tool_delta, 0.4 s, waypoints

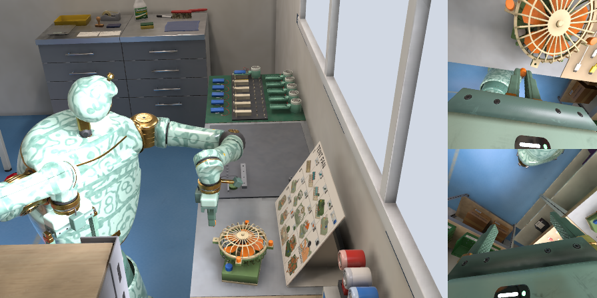R -406 836 965, 0 100 0, 63 0 78, 110. L -69 963 1213, 1 100 1, -8 1 -100, 11. Base. Camera 1113, -2 50 86, 100 3 0

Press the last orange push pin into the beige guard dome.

R500500500500500500500 L509533512499500509489 B500500500
